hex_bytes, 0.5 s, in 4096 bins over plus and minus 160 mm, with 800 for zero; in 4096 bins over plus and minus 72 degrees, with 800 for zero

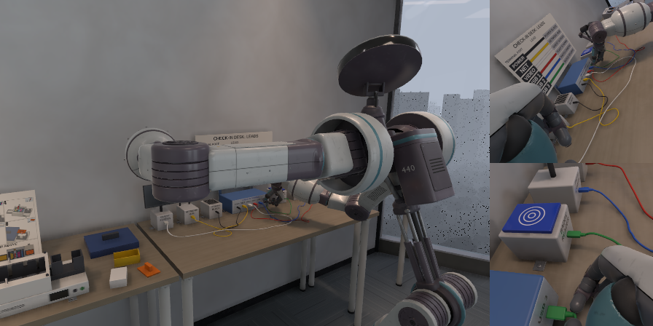R 140 592 1813, -57 75 32, 78 39 49, 1, tips 24 44 133, 27 74 134, 9 55 87. L -259 339 1161, 0 98 18, -30 17 -94, 9, tips 24 -38 133, 26 -80 135, 9 -54 93. Base. Camera 1425, 0 18 98, 100 0 0

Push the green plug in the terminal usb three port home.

7F77ED7C8800800800E8E8027F18027FD80180780A7EF81E800800800800800800EC7800800800800800800800800800800800800
